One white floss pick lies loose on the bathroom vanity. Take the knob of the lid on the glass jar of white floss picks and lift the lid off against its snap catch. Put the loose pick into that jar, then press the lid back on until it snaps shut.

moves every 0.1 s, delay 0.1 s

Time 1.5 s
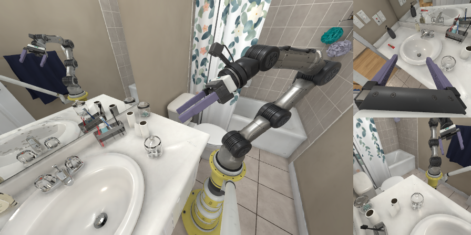C537 R502545311419552473494538592080e620527350

hold
R496507505501502499500
R489518514503504497500
R482531523506507495500
R476541531509511492500
R474547535510514490500
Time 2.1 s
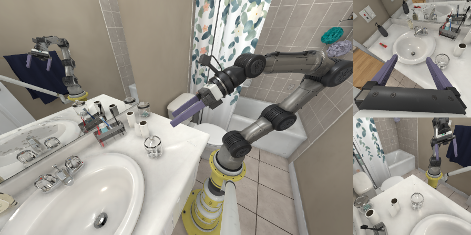C537 R494557320421560486507530595080e616523340

R474549537511515488494
R474548537511515487500
R474547537510515486494
R474547536508513487500
R475546535506511488497
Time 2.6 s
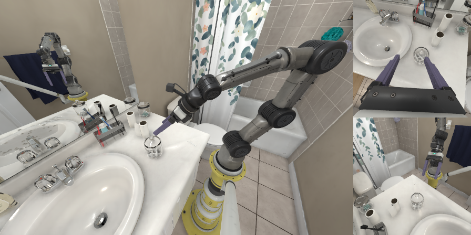C537 R482581338437576515534509593068e594513335

R479539530504509491500
R483528522503505496500
R489519512
R495513504
R499507501500500500500
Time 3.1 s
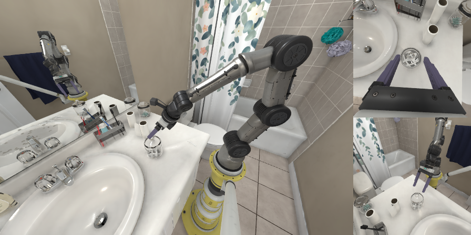C537 R473599349448581525544500590065e568510332

hold
hold
R499502500500500500488
R495510501
R491518503500501500482
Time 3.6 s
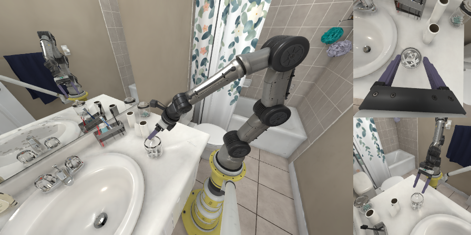C537 R472600350448581525544500590055e567510332

R490523504
R491524503
R494519502
R497513502
R498506501
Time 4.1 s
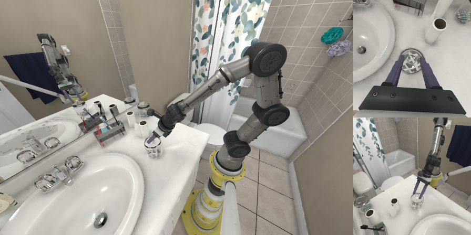C537 R468612351448581526545500589043e557514332

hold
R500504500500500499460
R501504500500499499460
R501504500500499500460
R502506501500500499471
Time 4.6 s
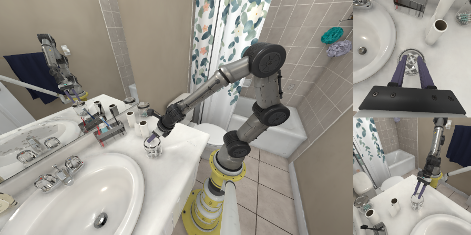C537 R467611351447581526544501590026e557514332

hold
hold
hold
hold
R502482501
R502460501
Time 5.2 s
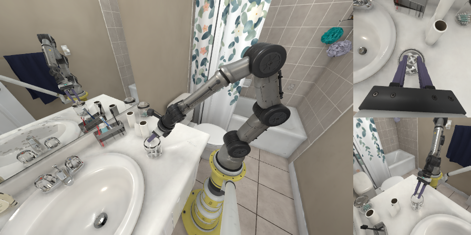C537 R468608351448581526544500590025e558513332

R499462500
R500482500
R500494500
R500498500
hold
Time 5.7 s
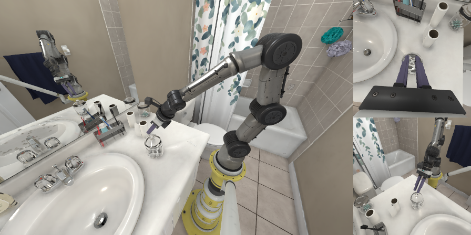C537 R468598351448581526544500590008e563509332

hold
hold
hold
R507503497500500500540
R513507494500500500540
R510509495500500500540
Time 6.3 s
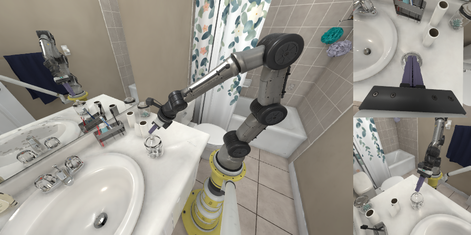C537 R470599350448581526544500590007e564509332

R504509498500500500540
R501505499500500500535
R500502500
hold
hold
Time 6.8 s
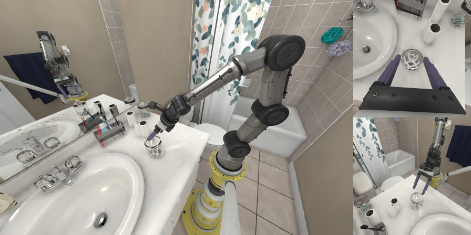C537 R471602349448581526544500590064e565510332

R494512504500500500481
R489522508500500500480
R491522507
R494516504
R497509501
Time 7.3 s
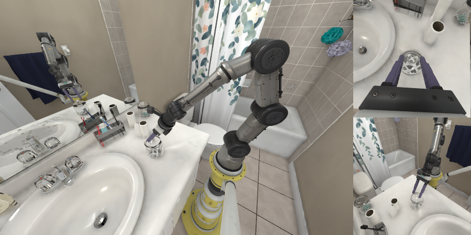C537 R468610352448581526544500590044e556513332

hold
R500500500
R500500500500500500460
R500500500500500500460
R500500500500500500463
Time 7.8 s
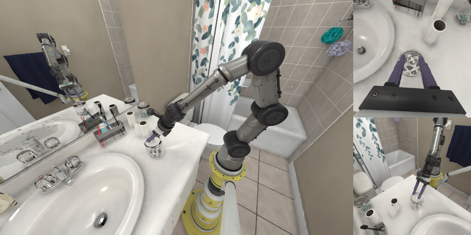C537 R467611352448581526544500590026e556513332

hold
hold
hold
R500476500
R500455500
R500463500
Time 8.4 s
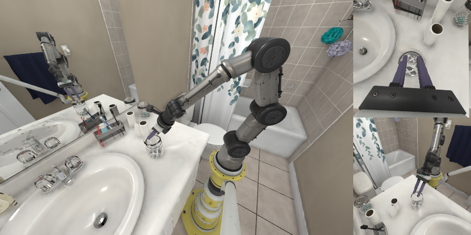C537 R467604352448581526544500590025e558511332

R500482500
R500494500
hold
R500499500
hold
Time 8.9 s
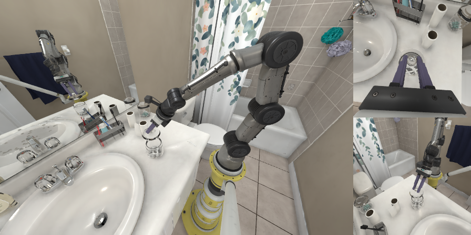C537 R467597352448581526544500590025e563508332

R502500501
R512503504500501500500
R526507508500503500500
R539510513500504500500
R548515516500506500500
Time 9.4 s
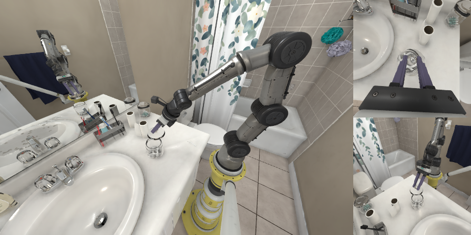C537 R478599356449581527547500588025e571509331

R547525515500507499500
R539534513500506499500
R523541508500505500500
R509545503500504500500e488525503
R502544500e486528504
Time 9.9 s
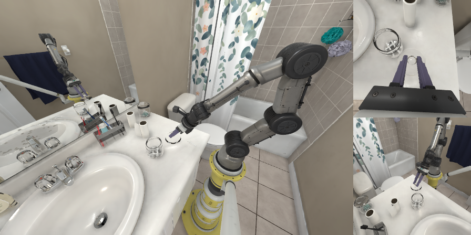C537 R495619361452581532556500583025e576517329

R501540499500501500500e490530503
R500531499
R500520500
R501510500
R501504500500500500521
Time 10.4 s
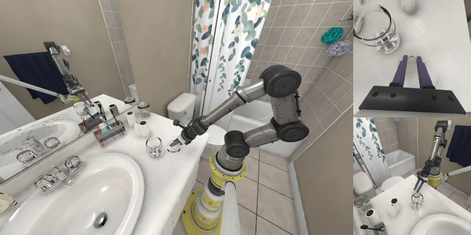C537 R495633361452581533557500582025e573529330

hold
hold
hold
hold
hold
R500487500
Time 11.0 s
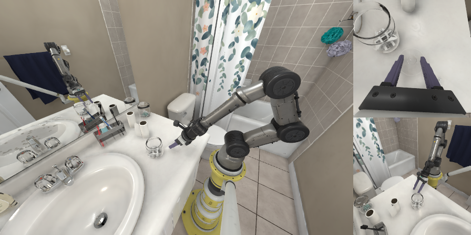C537 R495634361452581533557500582046e573529330

R501472500500502500500
R504462503500506499500e509470499
R510459505499510498500e515473498
R526479510498513498500
R543505516498514497500
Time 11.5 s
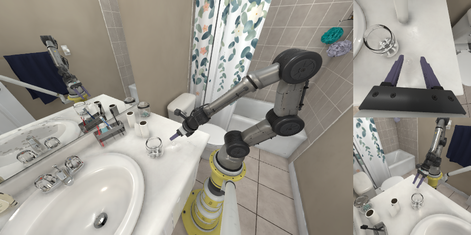C537 R501617363458583538567500574046e580517328

R548521519498514498500
R544526517498513498500
R533525512499509498500
R520522507500505499500
R509517504
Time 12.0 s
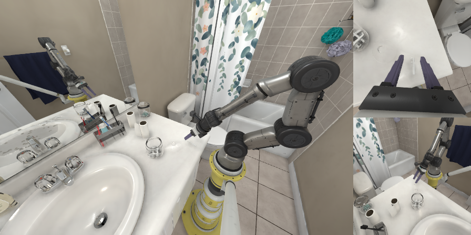C537 R521630371468585542580500560046e584522322

R502511502
R501506500
R500502500
hold
hold
